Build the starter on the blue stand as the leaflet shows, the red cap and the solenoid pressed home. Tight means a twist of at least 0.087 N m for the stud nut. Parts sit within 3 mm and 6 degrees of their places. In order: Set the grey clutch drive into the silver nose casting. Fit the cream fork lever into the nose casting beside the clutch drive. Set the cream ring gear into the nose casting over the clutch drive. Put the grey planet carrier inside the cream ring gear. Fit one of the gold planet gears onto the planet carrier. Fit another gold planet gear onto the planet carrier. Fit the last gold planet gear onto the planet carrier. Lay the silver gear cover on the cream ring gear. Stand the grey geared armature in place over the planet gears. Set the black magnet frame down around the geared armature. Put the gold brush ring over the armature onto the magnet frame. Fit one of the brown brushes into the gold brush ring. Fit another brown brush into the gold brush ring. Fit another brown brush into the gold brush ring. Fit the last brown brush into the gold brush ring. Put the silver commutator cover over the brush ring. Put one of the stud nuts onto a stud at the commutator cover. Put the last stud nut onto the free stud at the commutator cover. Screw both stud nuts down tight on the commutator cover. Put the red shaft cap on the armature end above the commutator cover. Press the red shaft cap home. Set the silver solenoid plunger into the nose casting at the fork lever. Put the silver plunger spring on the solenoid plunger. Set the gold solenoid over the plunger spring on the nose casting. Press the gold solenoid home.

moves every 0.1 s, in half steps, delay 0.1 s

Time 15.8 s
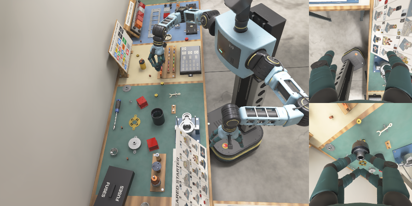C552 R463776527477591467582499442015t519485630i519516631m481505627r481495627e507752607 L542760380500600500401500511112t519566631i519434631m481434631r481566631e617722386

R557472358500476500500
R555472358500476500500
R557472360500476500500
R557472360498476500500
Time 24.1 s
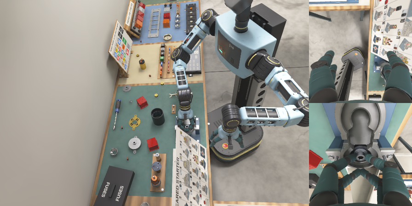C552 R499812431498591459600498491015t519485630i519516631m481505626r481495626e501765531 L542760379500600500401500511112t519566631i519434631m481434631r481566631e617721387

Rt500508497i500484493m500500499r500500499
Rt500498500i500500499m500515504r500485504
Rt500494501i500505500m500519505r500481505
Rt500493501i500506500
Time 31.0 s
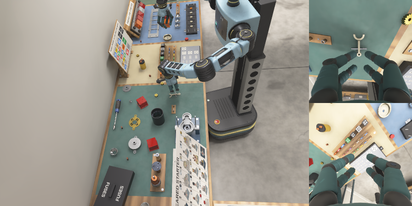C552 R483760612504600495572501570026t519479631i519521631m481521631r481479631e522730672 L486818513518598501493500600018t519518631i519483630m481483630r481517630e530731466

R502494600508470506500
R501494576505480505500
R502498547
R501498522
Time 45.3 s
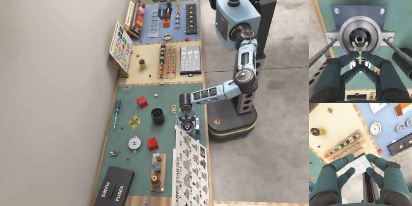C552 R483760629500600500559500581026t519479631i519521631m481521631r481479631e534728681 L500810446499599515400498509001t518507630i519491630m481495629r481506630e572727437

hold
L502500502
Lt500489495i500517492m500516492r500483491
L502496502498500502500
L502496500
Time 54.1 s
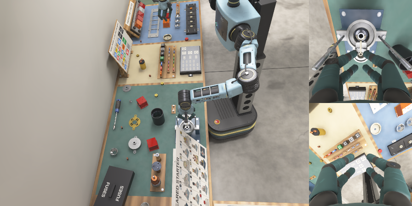C552 R483760629500600500559500581026t519479631i519521631m481521631r481479631e534728681 L501796445501599517400500508011t518513631i519486632m481487631r481513631e575725436

L502402502
L502424502
L502450500
hold
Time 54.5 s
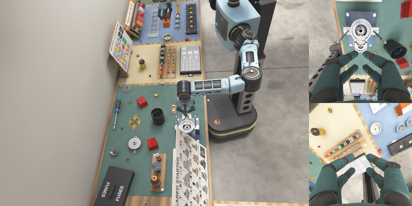C552 R483760629500600500559500581026t519479631i519521631m481521631r481479631e534728681 L501780445501599517400500508010t518513631i519487631m481487631r481513631e577723436

hold
L502496502
hold
hold
R500520516t500492500i500508500m500508500r500492500
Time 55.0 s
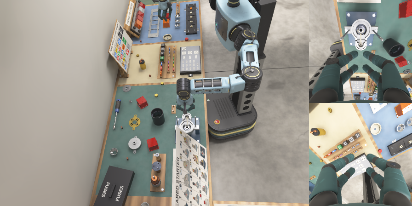C552 R483760629500600500559500581026t519479631i519521631m481521631r481479631e534728681 L501776445502598517400500508010t518513631i519487631m481487631r481513631e577722436

R497544533t500480500i500520500m500520500r500480500
R494574555500498500500t500477500i500524500m500523500r500476500
R494596571
R492612582
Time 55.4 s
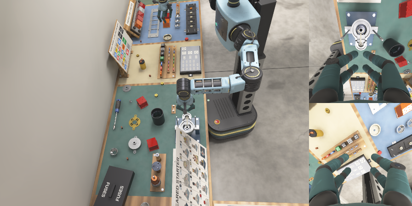C552 R482765633500600499559500581056t519463632i519535631m481536632r481465632e538728682 L501776444502598517400500508010t518513631i519487631m481487631r481513631e577722436

R491620588500496502500
R490622591
R490624591
R490624591502498502500
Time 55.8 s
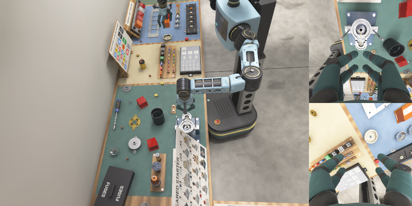C552 R480783646501600499558500582074t519455631i519545631m481545631r481455631e546728686 L501776445502598517400500508010t518513631i519487631m481487631r481513631e577722436

R491626586502498502500
R492624574502496502500
R494620557
R498604535
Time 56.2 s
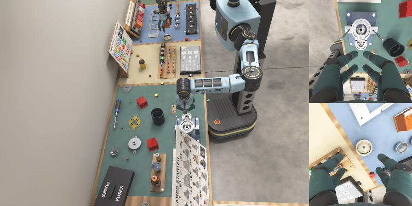C552 R478803659501600500557500582074t519455631i519546631m481545631r481454631e547730686 L501776445502598517400500508010t518513631i519487631m481487631r481513631e577722436

R500582518
R501550506
hold
R502508500
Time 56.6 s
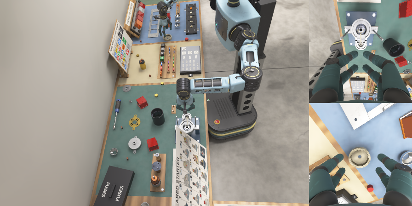C552 R478818664500600500556500583074t519455631i519546631m481545631r481454631e545733685 L501776445502598517400500508010t518513631i519487631m481487631r481513631e577722436

hold
hold
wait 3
R500498502
hold
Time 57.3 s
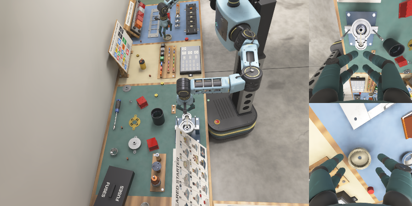C552 R478819664500600500556500583074t519455631i519546631m481545631r481454631e545733685 L501776445502598517400500508010t518513631i519487631m481487631r481513631e577722436

hold
hold
R506510492498500500500
R511524487
R511540485
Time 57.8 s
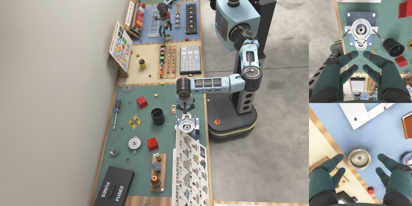C552 R478820663500600500556500583074t519455631i519546631m481545631r481454631e545733685 L501776445502598517400500508010t518513631i519487631m481487631r481513631e577722436

R510548490
R505546495
R504536499
R504522499
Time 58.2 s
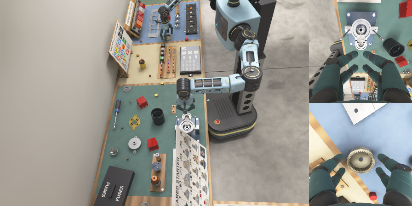C552 R479827662500600500556500583074t519455631i519546631m481545631r481454631e543736684 L501776445502598517400500508010t518513631i519487631m481487631r481513631e577722436

hold
R502502500
hold
hold
Rt500511500i500488500m500489500r500511500
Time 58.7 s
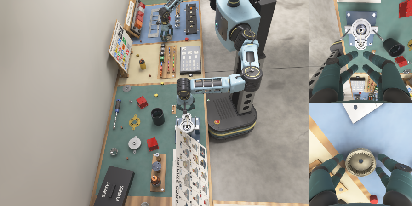C552 R479829662500600500556500583074t519455631i519546631m481545631r481454631e543737684 L501776445502598517400500508010t518513631i519487631m481487631r481513631e577722436

hold
Rt500510500i500489500m500489500r500511500
Rt500504499i500492499m500492499r500507499
Rt500522495i500466491m500466491r500533491
Rt500538485i500445472m500445472r500554473
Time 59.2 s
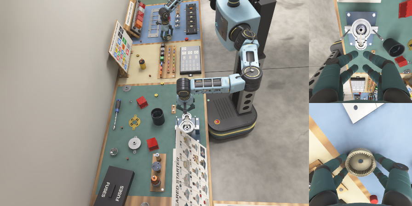C552 R479829662500600500556500583058t519463631i519537631m481537631r481463632e543737684 L501776445502598517400500508010t518513631i519487631m481487631r481513631e577722436

Rt500544479i500439461m500440461r500560462
Rt499539484i500444468m500444468r500555469
Rt498532489i500450476m500450476r500549477
R502496500t498526493i500457483m500457483r500541484
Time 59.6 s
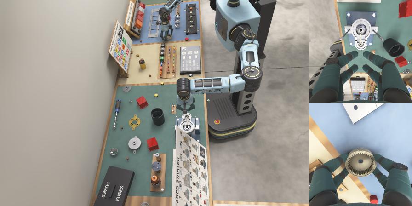C552 R479829662500600500556500583052t520467630i519535631m481535631r481466631e543737684 L501776445502598517400500508010t518513631i519487631m481487631r481513631e577722436

R502486500t498522495i500461487m500461487r500536488
R502470500t499520496i500464489m500464489r500533490
R502448500t499519496i500467490m500467490r500531491
R502422500i500468491m500468491r500530492
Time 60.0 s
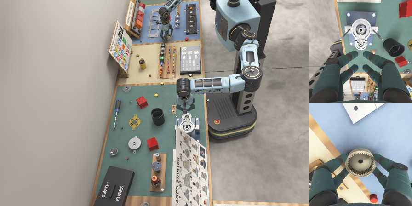C552 R479827662500600500556500583053t520466630i519535631m481535631r481465631e543736684 L501776445502598517400500508010t518513631i519487631m481487631r481513631e577722436

R504402489t499519496
R508388472
R515394441
R520416407
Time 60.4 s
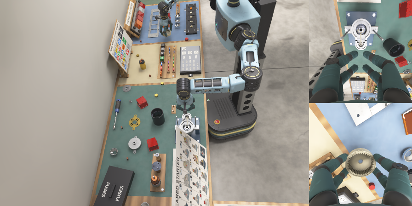C552 R479814660499600500556501583053t520466630i519535631m481535631r481465631e547731686 L501776445502598517400500508010t518513631i519487631m481487631r481513631e577722436

R526440381
R527458367
R530464360e450522481
R528468360e438522473
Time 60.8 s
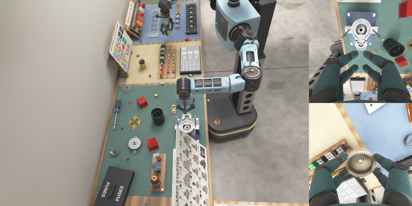C552 R483802644500600500556500583053t520466630i519535631m481535631r481465631e545731686 L501776445502598517400500508010t518513631i519487631m481487631r481513631e577722436

R527468358i501467490m501467490r501531491e431526467
R523468359
R523468359498502500500
R523468359
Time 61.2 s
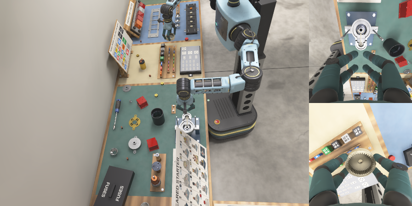C552 R487797622500600500556500583053t520466630i519535631m481535631r481465631e535735681 L501776445502598517400500508010t518513631i519487631m481487631r481513631e577722436

R528470360
R534468361t498519496i501467490m501468490r501531491
R536468362i501468490m501468490r501531491
R538468362i501468490m501468490r501531491
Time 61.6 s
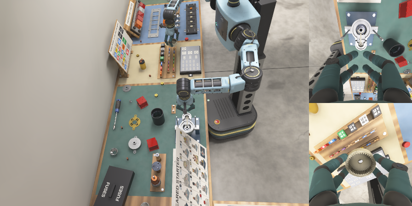C552 R490793599499600500557500582053t520466630i519535631m481535631r481465631e521741670 L501776445502599517400500508010t518513631i519487631m481487631r481513631e577722436

R536468362t499520496i501467490m501467490r501531491
R534468363i501466489m501466489r501532490e429504377
R532468361t499521495i501465489m501465489r501533490e437498369
R532468361i501465489m501465489r501533490e443472367
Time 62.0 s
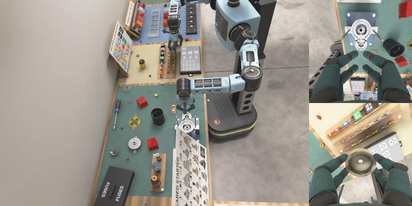C552 R496788577500600500557500582053t519466630i519535631m481535631r481465631e509744652 L501776444502598517400500508010t518513631i519487631m481487631r481513631e577722436

R532470361i501466489m501465489r501533490e455470365
R530468362498502500500i501466489m501466489r501533490
R530468364i501466489m501466489r501533490e479464363
R530468364i501466489m501466489r501533490e490454365
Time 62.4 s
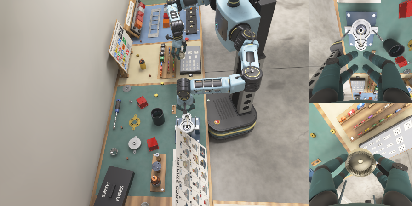C552 R500783555500600500557500582053t519466630i519535631m481535631r481465631e501740630 L501776444502598517400500508010t518513631i519487631m481487631r481513631e577722436

R529466368i501466489m501466489r501532490
R526460379i501466489m501466489r502532490
R522456401i502466489m502466489r502532490
R517454429i502466489m502466489r502532490
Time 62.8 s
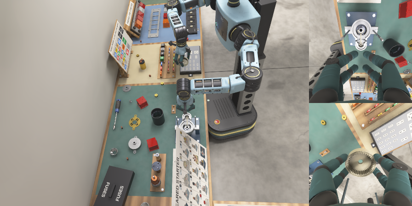C552 R505778534500600501557499582053t519466630i519535631m481535631r481465631e500734609 L501776444502598517400500508010t518513631i519487631m481487631r481513631e577722436

R511460459i502466489m502466489r502532490
Ri502466489m502466489r502532490
R501486496t499520496i502466489m502466489r502532490
Ri502466489m502466489r502532490
